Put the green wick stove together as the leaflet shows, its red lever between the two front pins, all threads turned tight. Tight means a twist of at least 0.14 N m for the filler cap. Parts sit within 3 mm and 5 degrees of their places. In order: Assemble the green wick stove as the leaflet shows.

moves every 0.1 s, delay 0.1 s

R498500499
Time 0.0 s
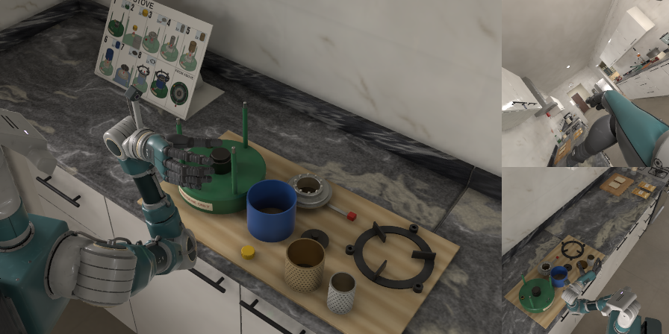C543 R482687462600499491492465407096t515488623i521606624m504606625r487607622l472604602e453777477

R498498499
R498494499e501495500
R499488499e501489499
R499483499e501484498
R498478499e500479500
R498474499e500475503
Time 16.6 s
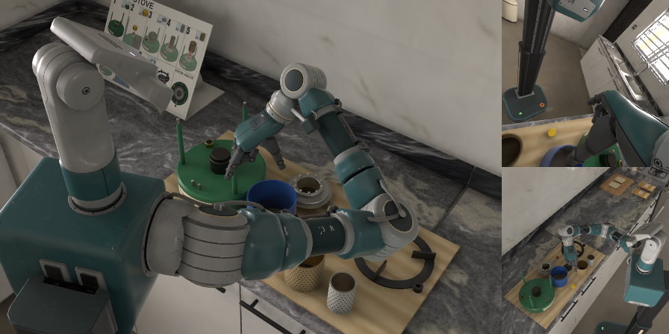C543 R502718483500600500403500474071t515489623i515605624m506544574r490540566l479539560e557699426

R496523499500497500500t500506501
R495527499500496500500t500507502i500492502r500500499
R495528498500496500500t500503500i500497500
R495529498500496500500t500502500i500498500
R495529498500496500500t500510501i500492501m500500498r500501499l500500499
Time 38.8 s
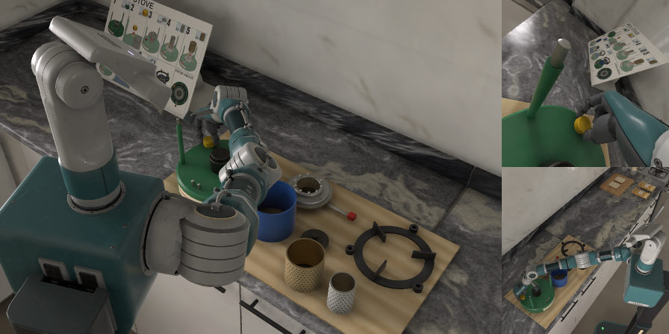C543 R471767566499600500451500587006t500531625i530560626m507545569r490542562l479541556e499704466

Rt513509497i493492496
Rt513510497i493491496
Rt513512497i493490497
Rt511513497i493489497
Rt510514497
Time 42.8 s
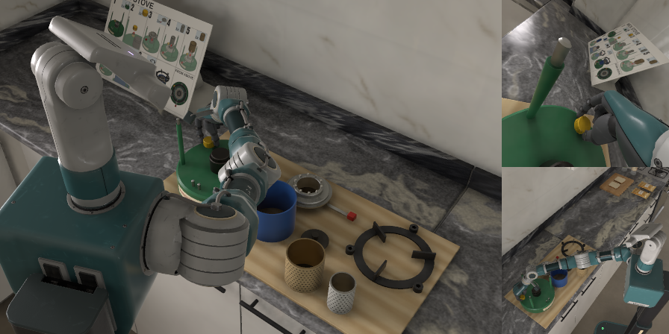C543 R471767566499600500451500587008t501530625i527562626m507545569r490542562l479541556e499704466

Rt514510497i493491496
Rt513511497i493490496
Rt512513497i494489497
hold
Rt503499500i497501500
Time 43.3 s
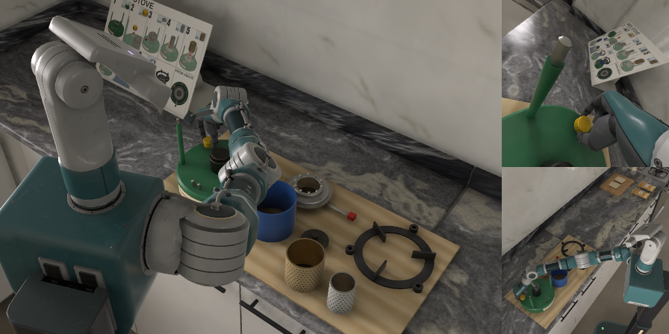C543 R471767566499600500451500587015t513525625i516566626m507545569r490542562l479541556e499704466

Rt500496500i499504500
Ri500504500
Rt494498500i505502500
Rt488502500i512498500
Rt484506500i516494500
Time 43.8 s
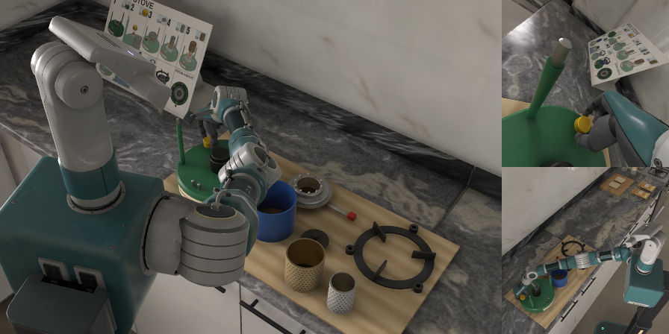C543 R471767566499600500451500587021t511522625i518570626m507545569r490542562l479541556e499704466

Rt486508499i514492499
Rt494510499i505491499
Rt504512499i497489498
Rt510513499i492487497
Rt512508500
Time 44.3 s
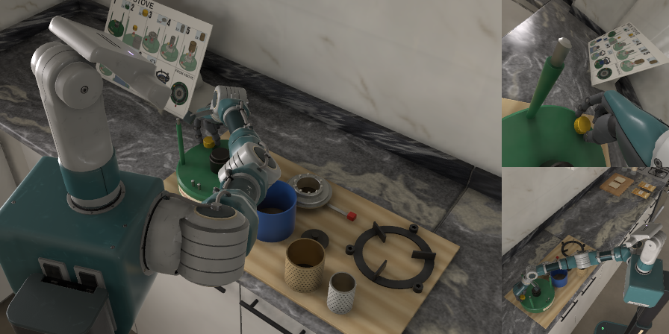C543 R471767566499600500451500587005t498532624i531559625m507545569r490542562l479541556e499704466

Ri494491497
Rt512507500i494492497
Rt512508499i493492497
Rt513508498i492492496
Rt513509497i492491496
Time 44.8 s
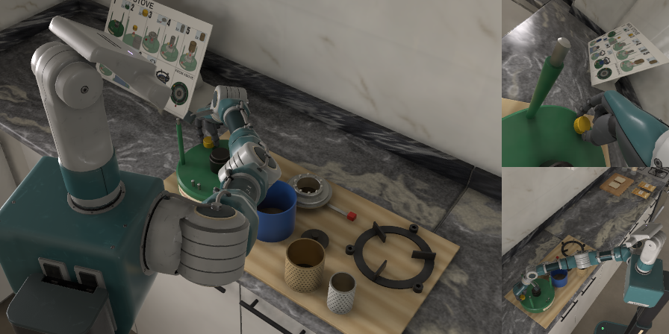C543 R471767566499600500451500587008t501530625i528561626m507545569r490542562l479541556e499704466

Rt513511497i493490496
Rt512512497i494489497
Rt511514497
Rt505500500i496501500
Rt502497499i499503499
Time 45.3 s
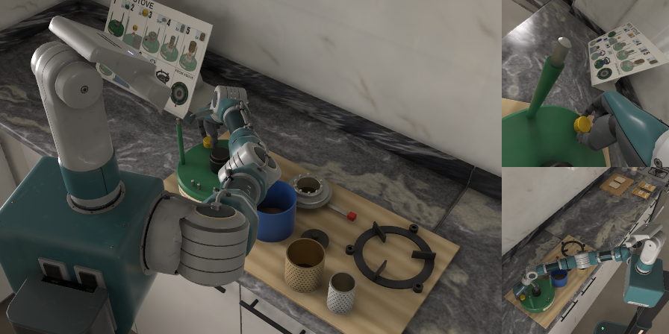C543 R471767566499600500451500587015t512525625i516566626m507545569r490542562l479541556e499704466

Rt501496499i500504499
R498500498t497497499i503503499
Rt490500500i509500500
Rt484505500i514495500
Rt484509500i515492500
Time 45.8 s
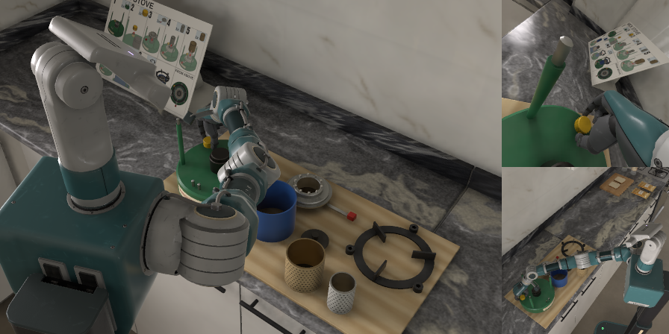C543 R471767566499600500451500587021t511521624i518571625m507545569r490542562l479541556e499704466

Rt492510500i509491500
Rt501511500i500490499
Rt509513500i494488498
Rt510513499i492488497
Rt511508500i494491498
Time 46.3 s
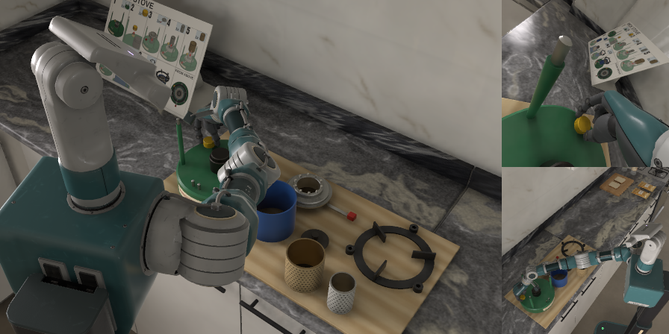C543 R471767566499600500451500587005t498532625i531559625m507545569r490542562l479541556e499704466

Rt512507500i494492497
Rt513507499i494492496
Rt513508498i493492496
Rt513509497i493492496
Rt513511497i493491496
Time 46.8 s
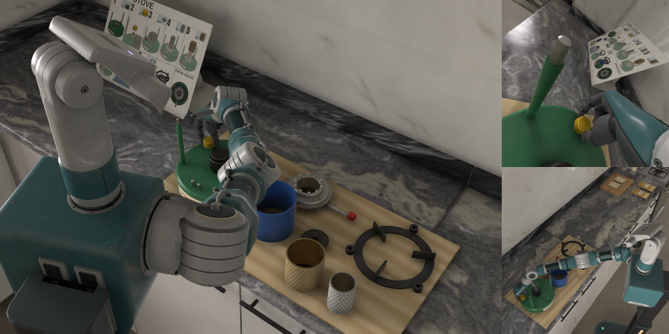C543 R471767566499600500451500587011t504528625i525563626m507545569r490542562l479541556e499704466

Rt513512497i494490497
Rt512513497i495489497
Ri497488497
Rt503499499i497502499
Rt501496499i498505499
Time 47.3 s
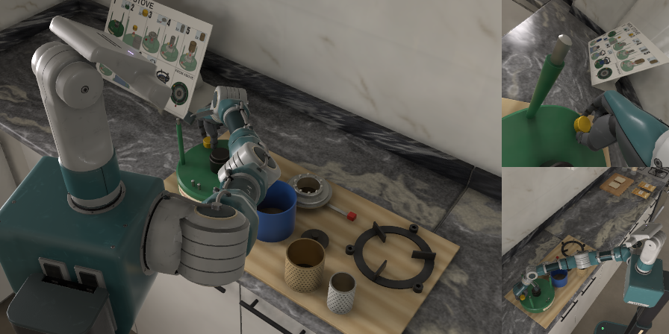C543 R471767566499600500451500587016t514525625i516567626m507545569r490542562l479541556e499704466

Rt499496499i501504499
Rt493499500i506502500
Rt487503500i513497500
Rt484508500i516493500
Rt488509500i512491500
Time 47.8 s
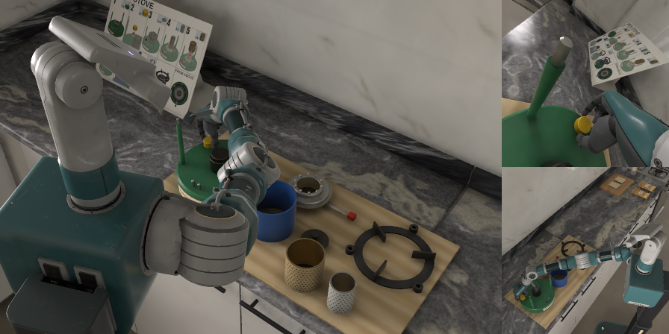C543 R471767566499600500451500587021t507522624i521570625m507545569r490542562l479541556e499704466

Rt497510500i504491500
Rt506512499i496489498
Rt510513499i492487497
Rt511508500i493491497
Rt511507500i494492497
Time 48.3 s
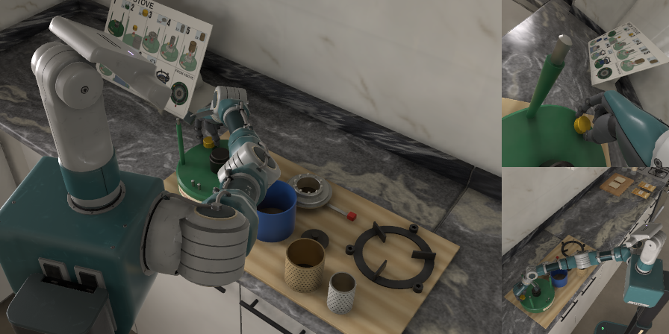C543 R471767566499600500451500587004t499533624i530559625m507545569r490542562l479541556e499704466

Rt512507499i494492497
Rt512508498i493492496
Rt513509498i493492497
Rt513510497i493492496
Rt513511497i493491496
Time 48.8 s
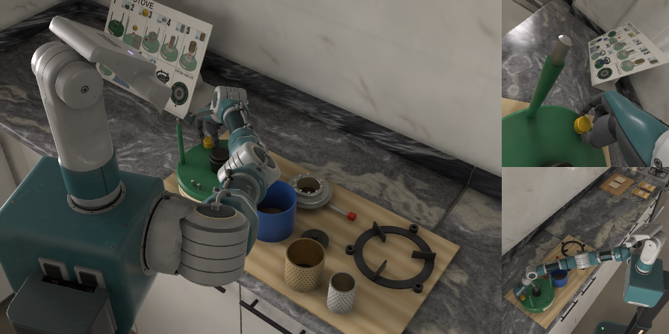C543 R471767566499600500451500587011t504528625i525562626m507545569r490542562l479541556e499704466

Rt512513496i494490496
Rt510513497i496489497
Rt504500500i497501500
Rt502497500i499504500
Rt501496500i500505500
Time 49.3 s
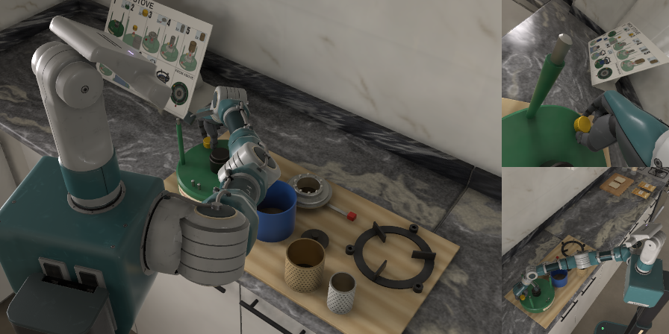C543 R471767566499600500451500587017t514524625i515567626m507545569r490542562l479541556e499704466

Rt496498500i504503500
R499500498t489501500i511499500
Rt484506500i515494500
Rt485509500i514492500
Rt493509499i507491499
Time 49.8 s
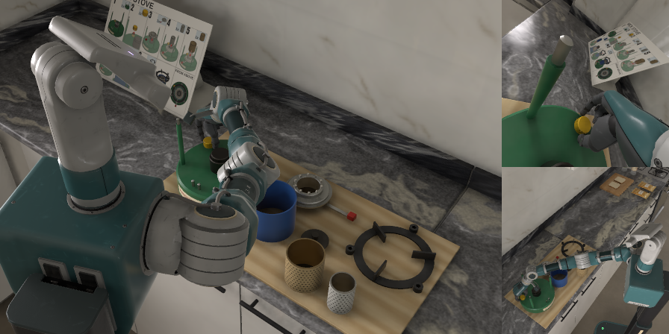C543 R471767566499600500451500587017t501524625i528567626m507545569r490542562l479541556e498704466

Rt503511499i499490498
Rt510513499i493487497
Rt512509500i493490498
Ri494492498
Rt511507499i494492497
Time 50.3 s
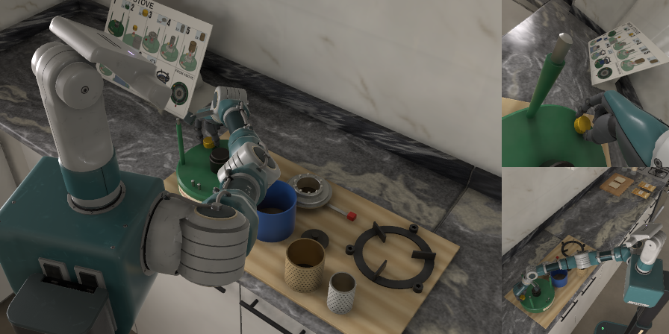C543 R471767566499600500451500587005t499532625i530559625m507545569r490542562l479541556e499704466

Rt511508499i493492497
Rt513509498i493492496
Rt513510497i492492496
Rt513511497i493491496
Rt512512496i494490496
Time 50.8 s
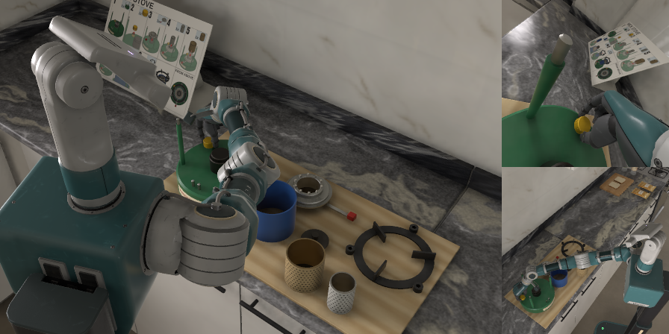C543 R471767566499600500451500587012t505527625i524563626m507545569r490542562l479541556e499704466

Rt511513497i496489497
Rt505500500i496501500
Rt503498500i498503500
Rt501496500i499505500
Rt498497500i502504500
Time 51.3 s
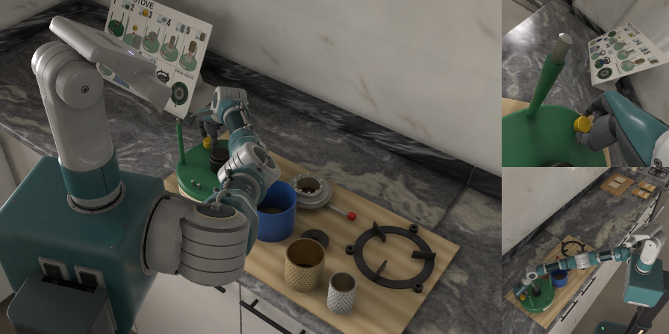C543 R471767566499600500451500587018t514523625i515568626m507545569r490542562l479541556e499704466

Rt492499500i508501500
Rt485504500i514496500
Rt484508500i515492500
Rt489510499i510491499
Rt499511500i502491499
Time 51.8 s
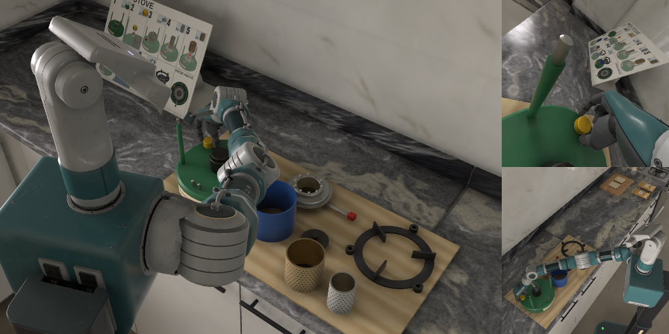C543 R471767566499600500451500587017t500524625i529567626m507545569r490542562l479541556e498704466

Rt508512499i495488497
Rt510513499i492488497
Rt512508500i494491498
Ri494492497
Rt512507499i494492497
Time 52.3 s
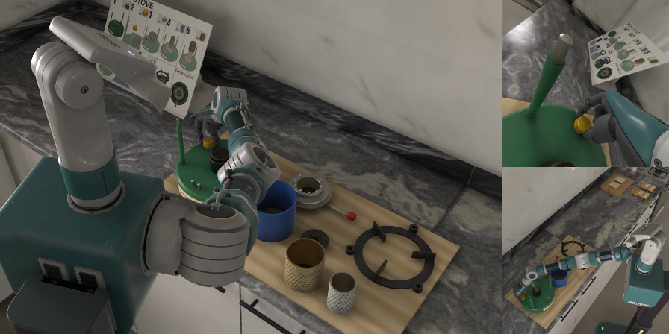C543 R471767566499600500451500587005t499532625i530559625m507545569r490542562l479541556e499704466

Rt512509498i493492496
Rt513509497i492492496
Rt513510497i492491496
Rt513512497i493491497
Rt511513497i495489497
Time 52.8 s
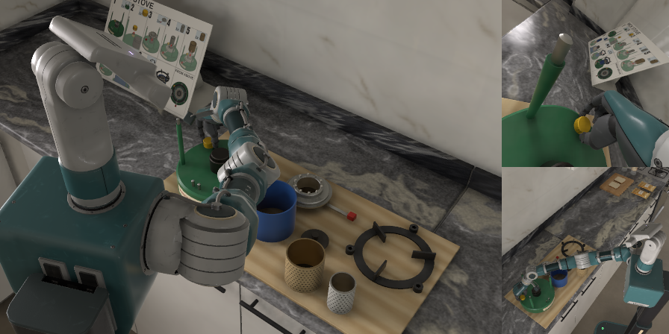C543 R471767566499600500451500587013t506526625i522564625m507545569r490542562l479541556e499704466

Rt509514497i497489497
Rt503499499i498502499
Rt501496499i499505500
Rt500496499i501505500
Rt495498500i506503500
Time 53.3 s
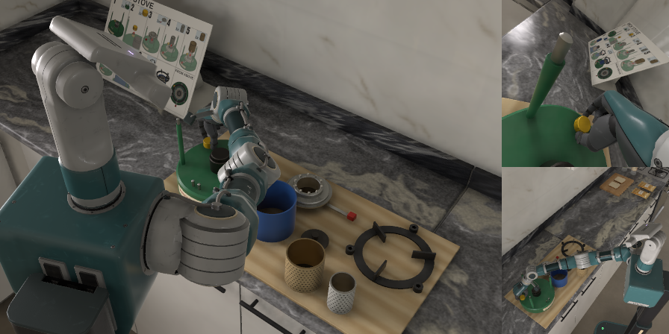C543 R471767566499600500451500587019t514523624i515569625m507545569r490542562l479541556e499704466

R499499498t488502500i512498500
R499500498t483507500i515493500
Rt486509500i513492500
Rt495510500i505491499
Rt505512500i497489498
